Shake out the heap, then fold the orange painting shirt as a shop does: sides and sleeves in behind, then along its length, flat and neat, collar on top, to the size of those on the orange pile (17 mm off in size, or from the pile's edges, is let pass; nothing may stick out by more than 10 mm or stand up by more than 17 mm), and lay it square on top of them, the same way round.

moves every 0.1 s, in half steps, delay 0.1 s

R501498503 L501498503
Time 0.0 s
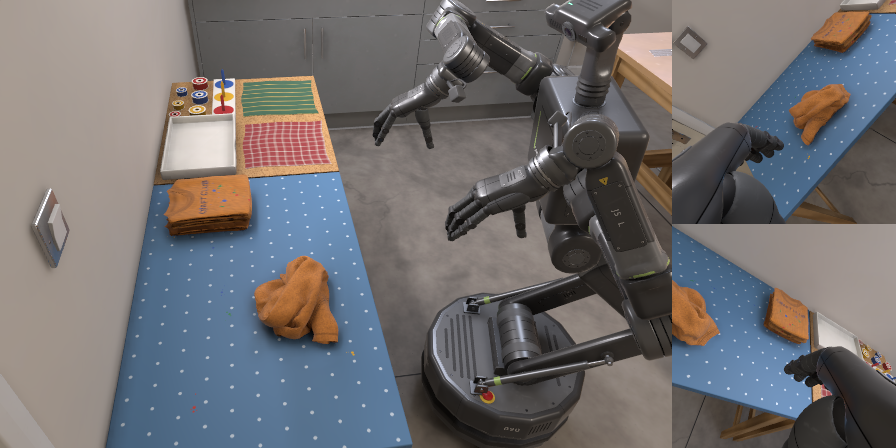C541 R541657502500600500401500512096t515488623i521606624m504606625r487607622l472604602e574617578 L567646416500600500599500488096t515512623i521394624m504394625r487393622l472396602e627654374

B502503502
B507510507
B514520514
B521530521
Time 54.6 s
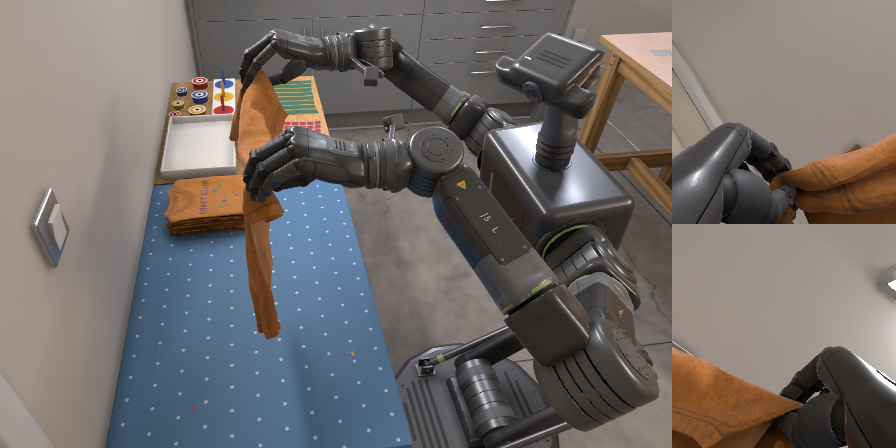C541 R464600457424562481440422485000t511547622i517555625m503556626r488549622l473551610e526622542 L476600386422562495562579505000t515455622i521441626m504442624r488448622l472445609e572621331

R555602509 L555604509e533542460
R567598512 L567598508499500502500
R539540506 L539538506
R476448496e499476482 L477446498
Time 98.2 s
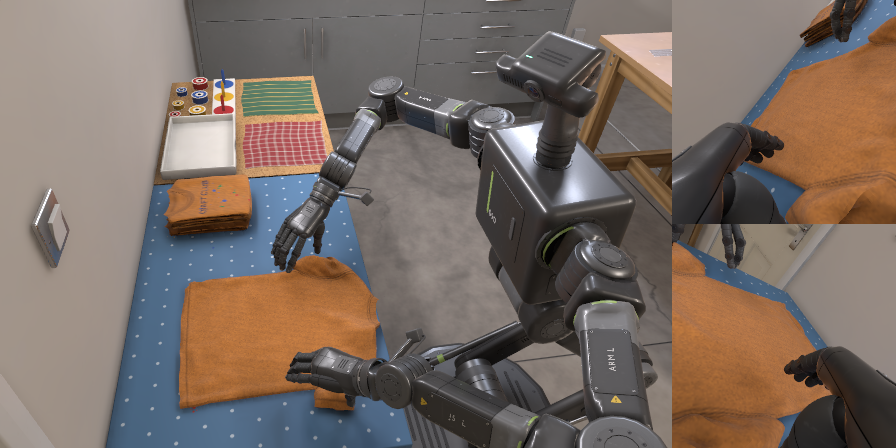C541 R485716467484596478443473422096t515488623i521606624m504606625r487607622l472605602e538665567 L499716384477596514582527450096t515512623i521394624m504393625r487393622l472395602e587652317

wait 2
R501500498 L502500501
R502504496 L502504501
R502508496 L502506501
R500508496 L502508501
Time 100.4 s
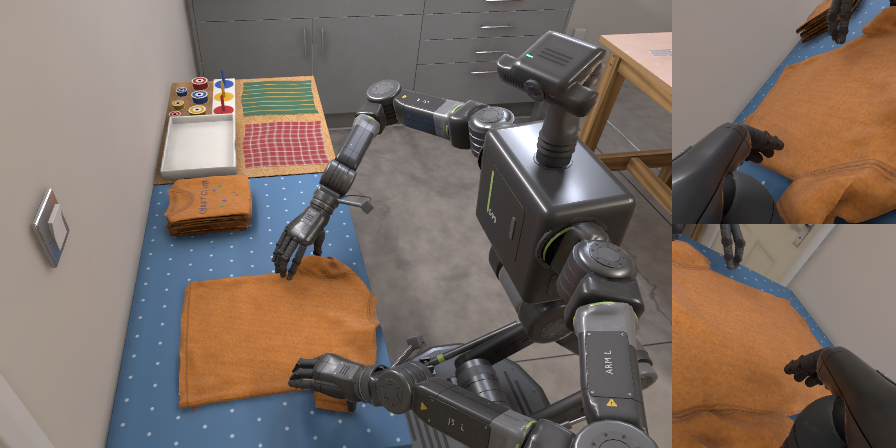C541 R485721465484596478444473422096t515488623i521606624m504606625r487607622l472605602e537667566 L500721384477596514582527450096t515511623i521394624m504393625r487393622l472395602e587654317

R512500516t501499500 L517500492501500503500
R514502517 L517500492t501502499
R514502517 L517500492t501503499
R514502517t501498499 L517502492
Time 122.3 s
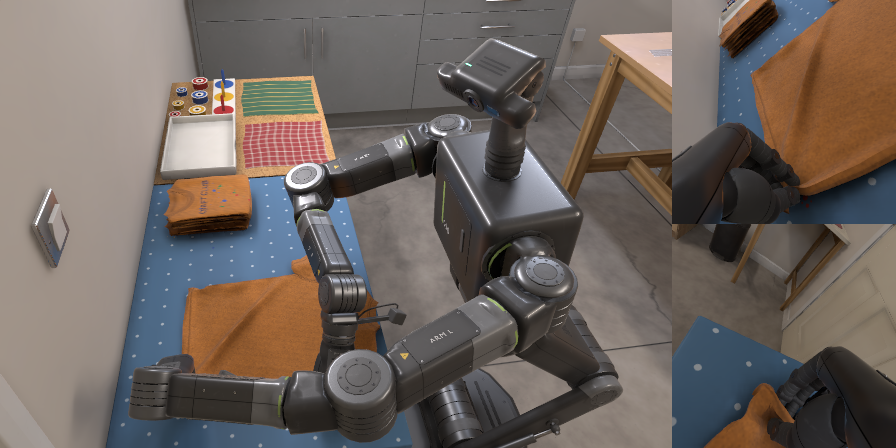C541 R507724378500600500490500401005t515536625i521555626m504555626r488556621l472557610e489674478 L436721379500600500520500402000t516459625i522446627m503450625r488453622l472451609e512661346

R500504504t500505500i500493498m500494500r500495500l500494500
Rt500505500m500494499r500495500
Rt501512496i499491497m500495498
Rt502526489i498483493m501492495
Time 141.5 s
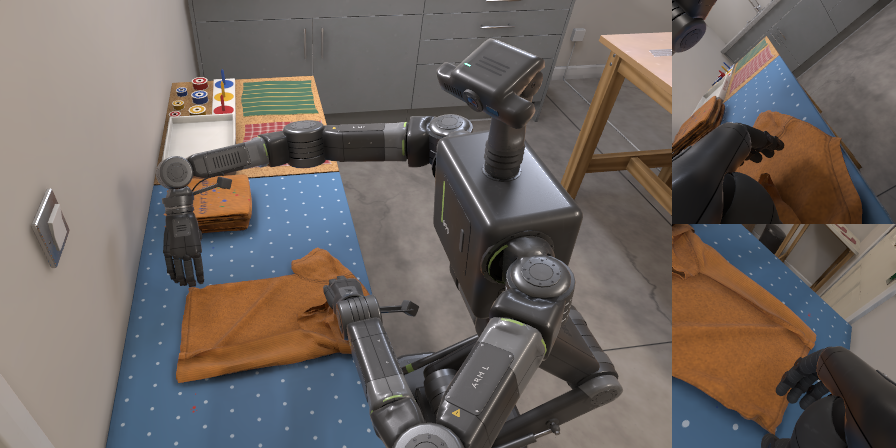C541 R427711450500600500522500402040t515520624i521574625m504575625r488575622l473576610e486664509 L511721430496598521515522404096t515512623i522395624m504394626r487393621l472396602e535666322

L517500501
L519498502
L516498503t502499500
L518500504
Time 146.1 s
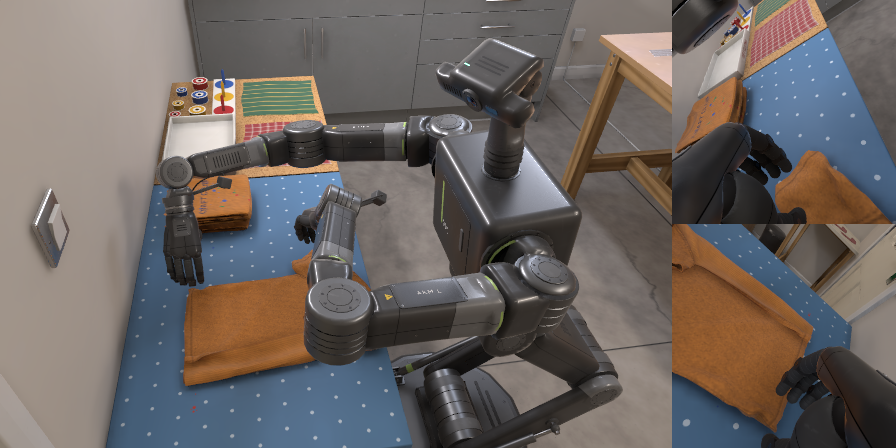C541 R427711451500600500522500402040t515520624i521574625m504575625r488575622l473576610e486664509 L496706468501600499545499410040t515480624i521426625m504425625r487425621l472422609e504647367

hold
Li500499500
hold
hold
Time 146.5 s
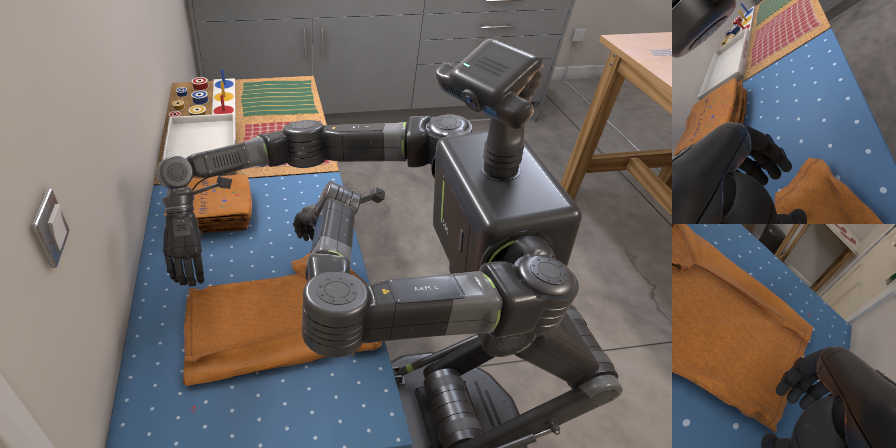C541 R427711451500600500522500402040t515520624i521574625m504575625r488575622l473576610e485664509 L496706471500600500545500411040t515480624i521426625m504426625r487425621l472423609e503648370

hold
hold
L502496496
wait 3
L505498480500504500500
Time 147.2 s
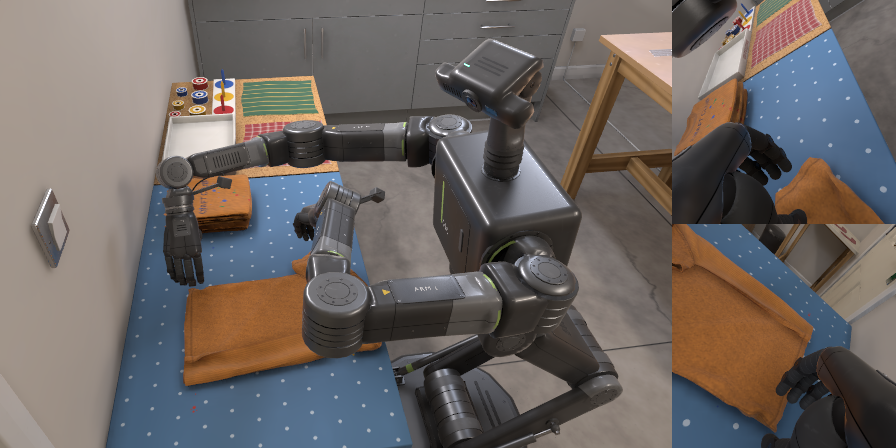C541 R427711451500600500522500402040t515520624i521574625m504575625r488575622l473576610e485664509 L496706470500600500545500411040t515480624i521426625m504426625r487425621l472423609e503648370

L507498464498510499500
L509500449498514499500
L510500443496516498500
L509502436496516500500
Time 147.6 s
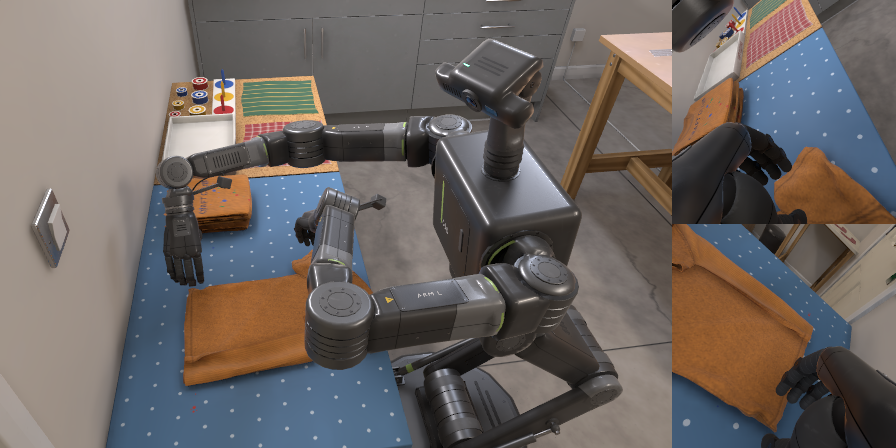C541 R427711451500600500522500402040t515520624i521574625m504575625r488575622l473576610e485664509 L497706464500600499540499408040t515480624i521426625m504426625r487425621l472423609e505648364

L511502432496516500500
L512504429495516498500e527494440
L511504426495516498500e530494443
L509504425495514498500e532498442
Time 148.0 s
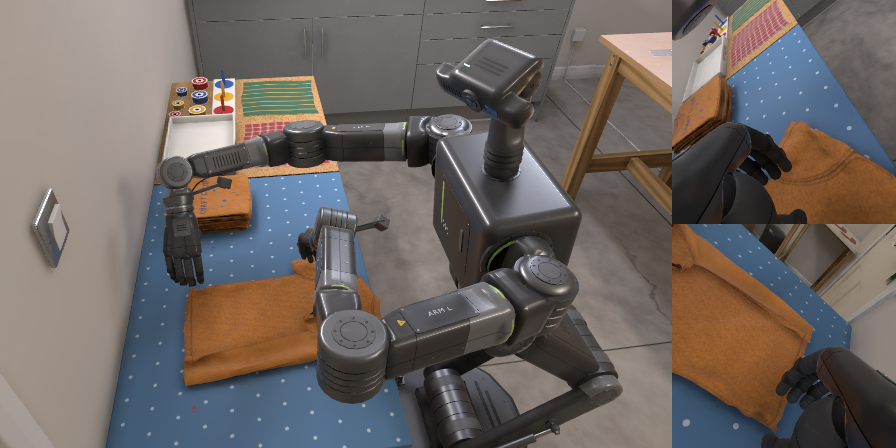C541 R427711451500600500522500402040t515520624i521574625m504575625r488575622l473576610e486664509 L499707450501600495528495404040t515480624i521426625m504426625r487425621l472423609e510647351

L512508424495512498500
L512510420492512499500
L513512418492512499500
L512516420492510499500
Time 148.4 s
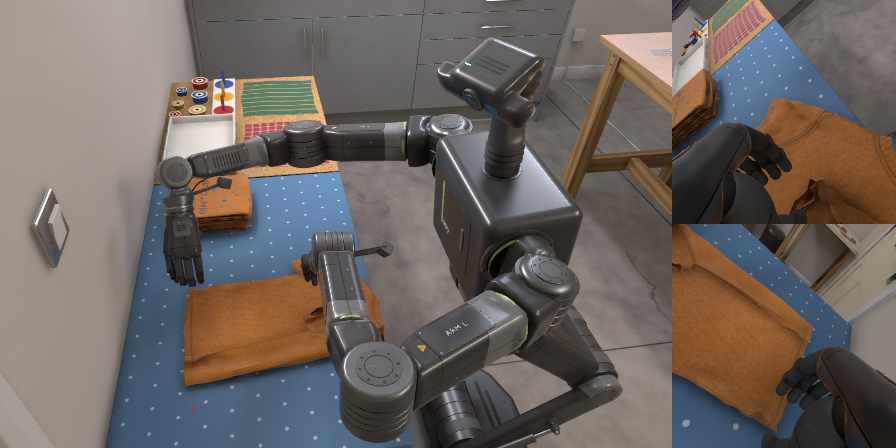C541 R427711450500600500522500402040t515520624i521574625m504575625r488575622l473576610e486664509 L501709433501600491519491402040t515480624i521426625m504426625r487425621l472423609e518648338

L509522430494508499500
L506528452
L502530475496502498500e509510489
L501536494e497510503
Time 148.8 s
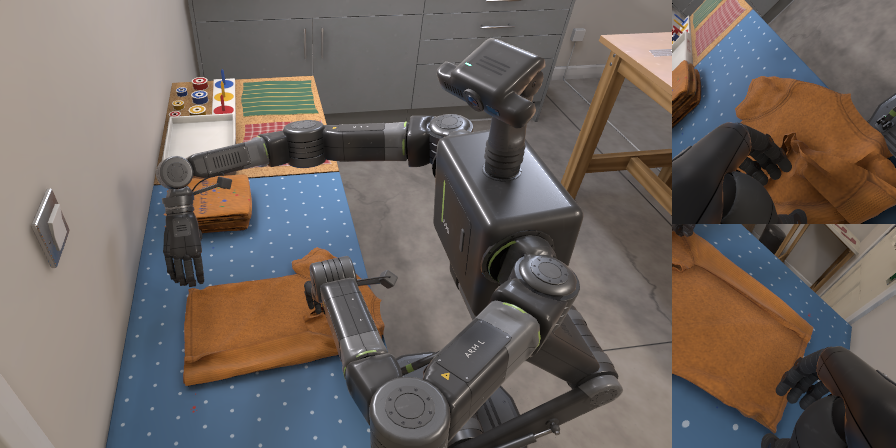C541 R427711450500600500522500402040t515520624i521574625m504575625r488575622l473576610e486664509 L503714419501599487513487402040t515480624i521426625m504426625r487425621l472423609e526651328

L498536505
L499522506
L501508503
hold
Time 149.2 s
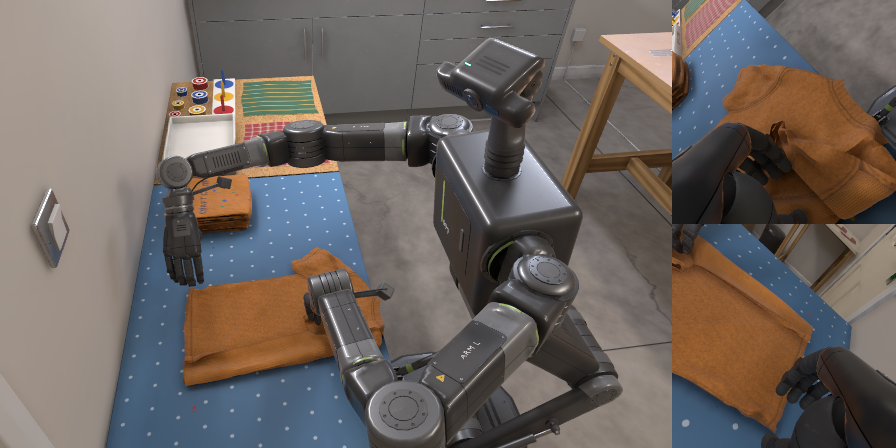C541 R427711450500600500522500402040t515520624i521574625m504575625r488575622l473576610e486664509 L502721418502599486513486402040t515480624i521426625m504426625r487425621l472423609e525653329

hold
hold
hold
L501498503
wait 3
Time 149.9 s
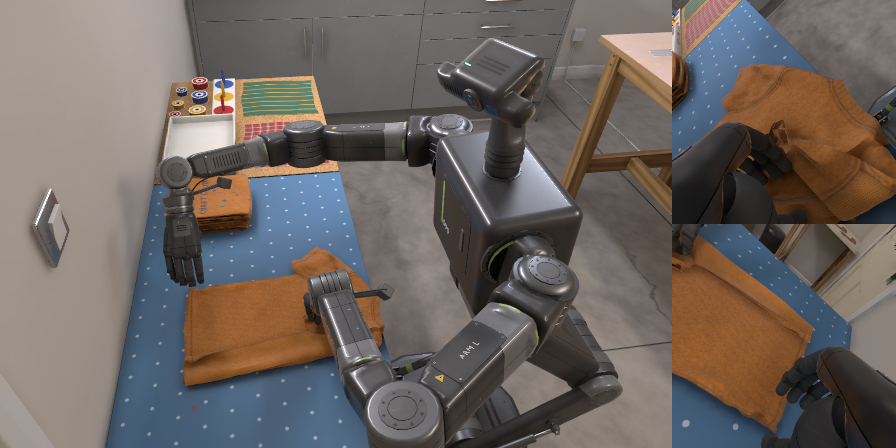C541 R427711450500600500522500402040t515520624i521574625m504575625r488575622l473576610e486664509 L502721419502599486513486402040t515480624i521426625m504426625r487425621l472423609e525653329

L501498507
L499500513
L497500516
L497500521502502501500
L496500523
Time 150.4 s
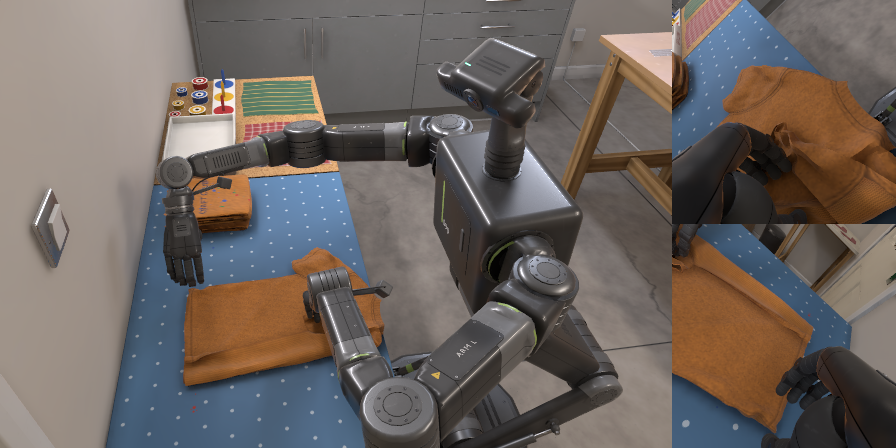C541 R427711450500600500522500402040t515520624i521574625m504575625r488575622l473576610e486664509 L502721420502599486513486402040t515480624i521426625m504426625r487425621l472423609e523654331

L496500524
L498500525
L498500525
L498500525
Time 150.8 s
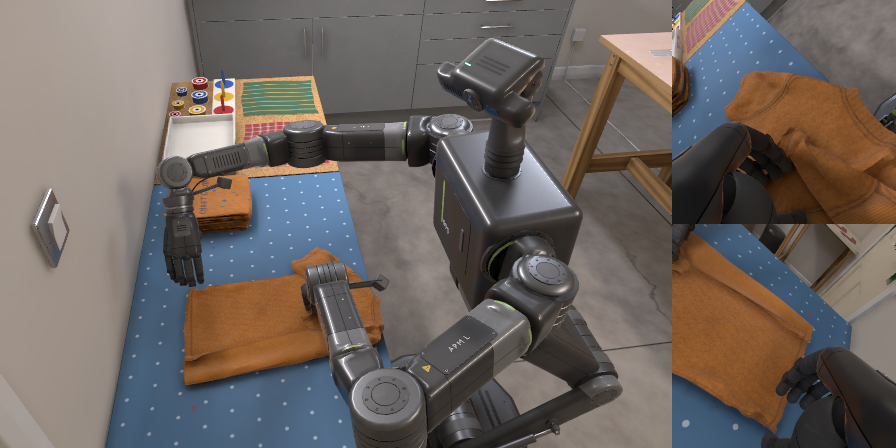C541 R427711450500600500522500402040t515520624i521574625m504575625r488575622l473576610e486664509 L500722426502599487512487402040t515480624i521426625m504426625r487425621l472423609e520655335

L498500525
L496500523
L496498523
L498498519
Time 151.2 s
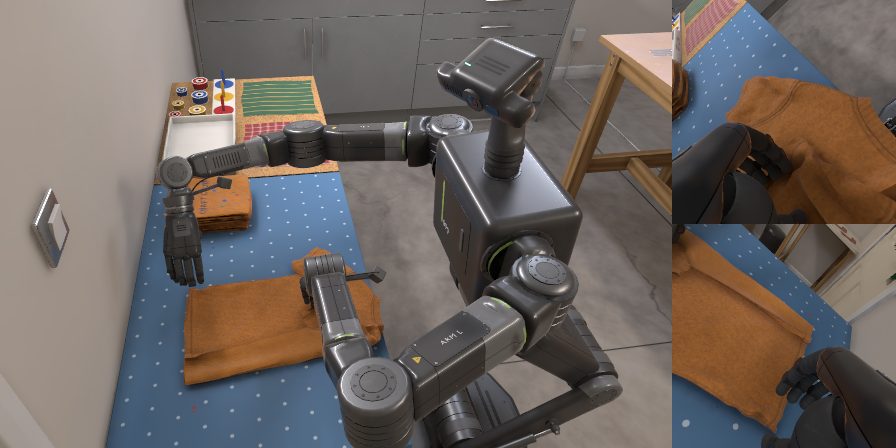C541 R427711450500600500522500402040t515520624i521574625m504575625r488575622l473576610e486664509 L499722431502599487512487402040t515480624i521426625m504426625r487425621l472423609e516655339

L500498515
L500498509
L501498503
hold
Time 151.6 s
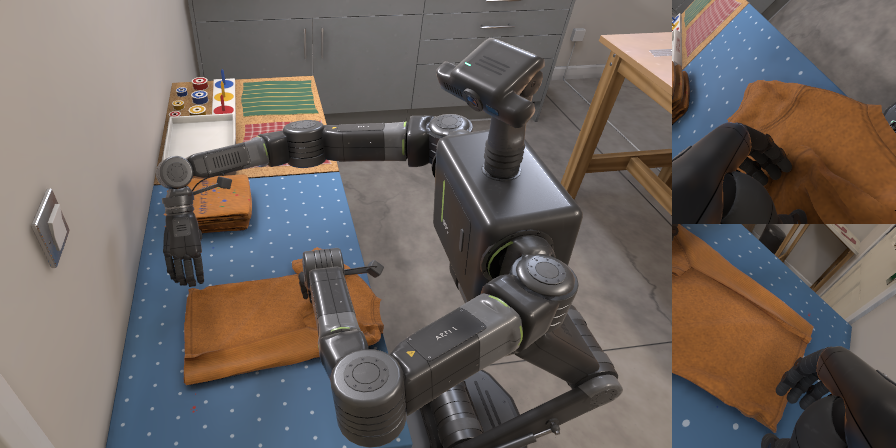C541 R427711450500600500522500402040t515520624i521574625m504575625r488575622l473576610e486664509 L499722434502599487512487402040t515480624i521426625m504426625r487425621l472423609e514656342

hold
hold
L503484503e496484509
L500470509497500501500e493476510
L501458513e492476512
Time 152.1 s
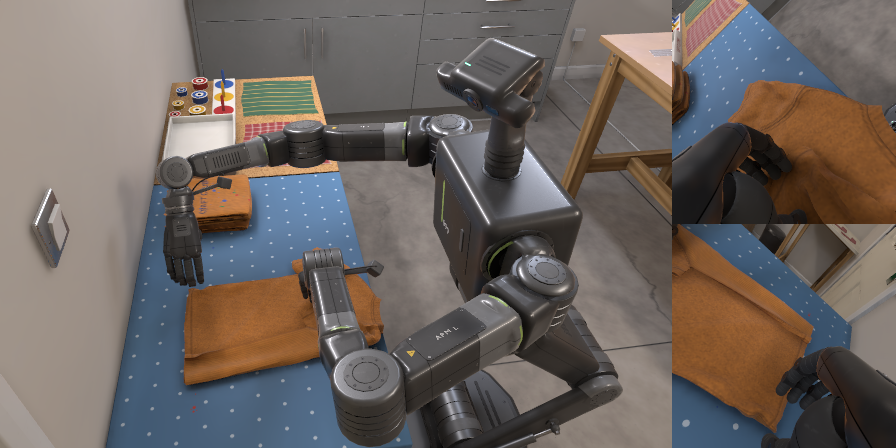C541 R427711450500600500522500402040t515520624i521574625m504575625r488575622l473576610e486664509 L499721434502599487512487402040t515480624i521426625m504426625r487425621l472423609e514654342

L501454518500498500500e492478512
L500452524504494500500e493476515
L500452529508490501500
L501456533512486503500
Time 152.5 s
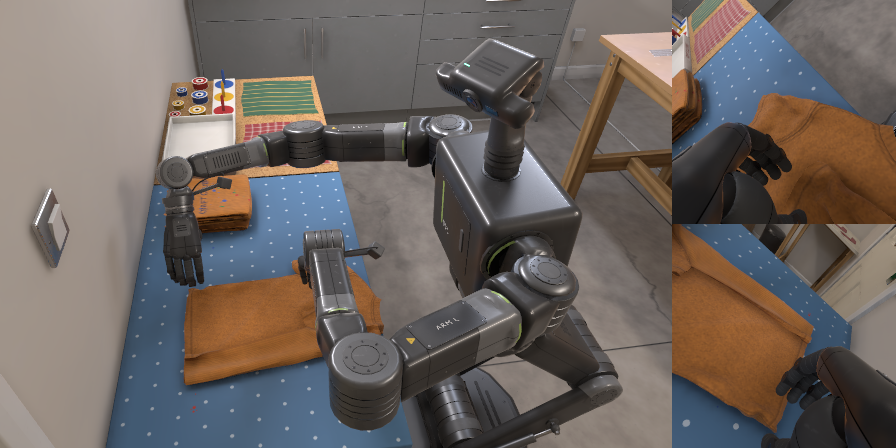C541 R427711451500600500522500402040t515520624i521574625m504575625r488575622l473576610e486664509 L498712438502599487514487402040t515480624i521426625m504426625r487425621l472423609e513649345

L502462534514484504500
L501468531514484502500
L503474528514484502500
L502484516508490501500
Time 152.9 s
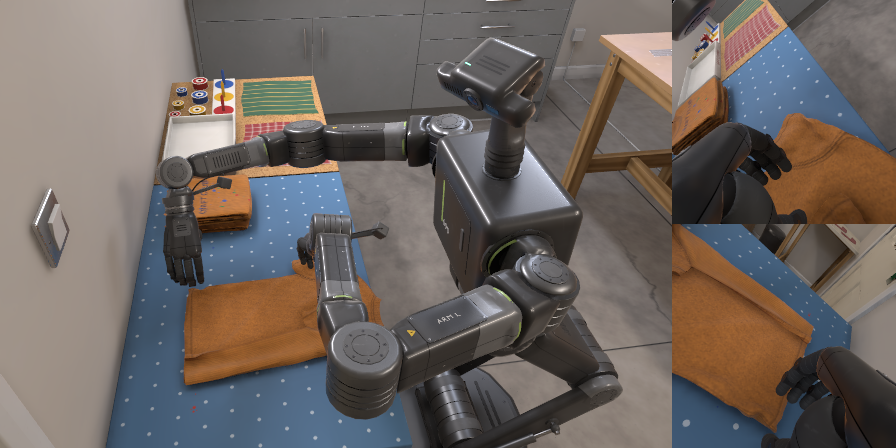C541 R427711451500600500522500402040t515520624i521574625m504575625r488575622l473576610e486664509 L498704446500600496525496403040t515480624i521426625m504426625r487425621l472423609e512646347

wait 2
L503500499
hold
L501498507500498500500
L499498517500494500500
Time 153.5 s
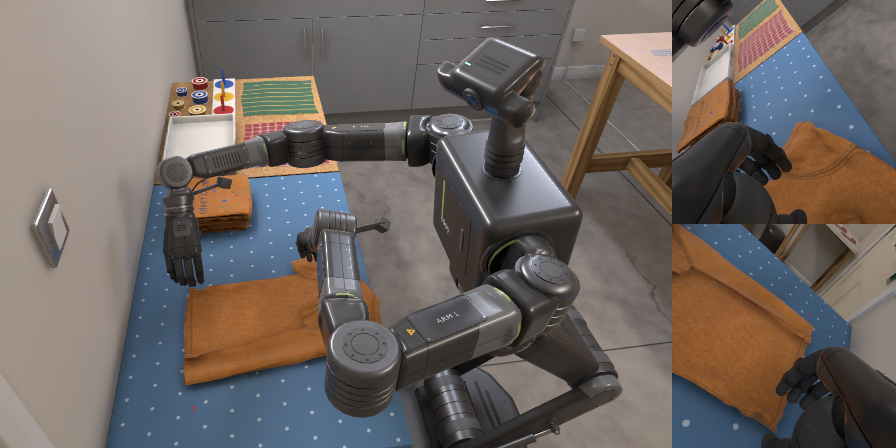C541 R427711450500600500522500402040t515520624i521574625m504575625r488575622l473576610e486664509 L498702448500600500529500404040t515480624i521426625m504426625r487425621l472423609e512646347

R501498498 L499500528500492500500
L497502531499492502500
R502498496 L496502538500490500500
R502500496 L496504542502488501500e482498545
